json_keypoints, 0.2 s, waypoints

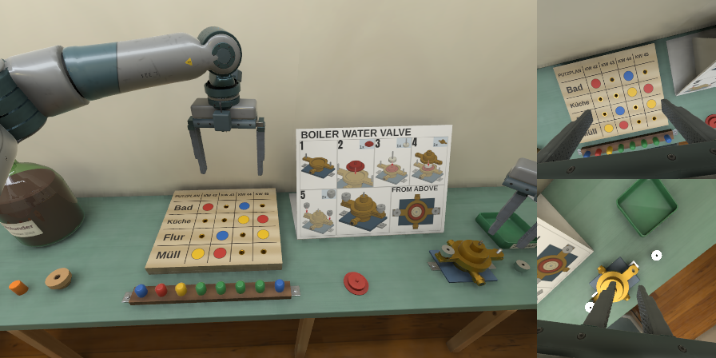R 513 -508 129, 1 -1 -100, -69 -72 0, 40. L 625 114 209, 0 0 -100, 0 -100 0, 128. Base. Camera 141 2 565, 78 4 -62, 4 -100 0
{"right": {"points": [511.5, -507.1, 249.2, 533.3, -487.0, 129.1, 491.8, -529.9, 129.3]}, "left": {"points": [624.9, 113.8, 328.8, 624.7, 40.0, 208.6, 624.5, 188.0, 208.9]}, "base": [0.0, 0.0, 0.000]}

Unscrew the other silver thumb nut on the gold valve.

{"right": {"points": [511.6, -449.5, 253.5, 540.0, -439.7, 133.5, 483.9, -460.2, 133.5]}, "left": {"points": [624.6, 113.8, 328.9, 624.5, 39.9, 208.8, 624.4, 187.9, 208.9]}, "base": [0.1, 0.0, 0.000]}
